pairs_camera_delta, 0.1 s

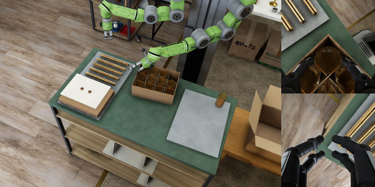R -239 -420 1993, -3 61 79, 20 78 -59, 15, tips 19 -15 146, 18 15 147, -18 15 146, -18 -15 147. L 23 -186 1871, -25 22 94, 88 -36 31, 126, tips 18 98 131, 18 -104 128, -18 -34 148, -18 35 148. Base. Camera 1482, 3 -61 -79

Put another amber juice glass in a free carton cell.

R: position x=+0 y=+0 z=-1 rotation rx=-0.1 ry=+0.0 rz=+0.0 grip=-1 thumb thumb_x=+0 thumb_y=+0 thumb_z=+0 index index_x=+0 index_y=+0 index_z=+0 middle middle_x=+0 middle_y=+1 middle_z=+0 ring ring_x=+0 ring_y=+0 ring_z=+0 | L: position x=-1 y=+3 z=+4 rotation rx=+0.0 ry=-0.1 rz=+0.0 thumb thumb_x=+0 thumb_y=+0 thumb_z=+0 middle middle_x=+0 middle_y=+16 middle_z=-3 ring ring_x=+0 ring_y=-15 ring_z=-2 | base forward=+0 left=+0 turn_left=+0.0
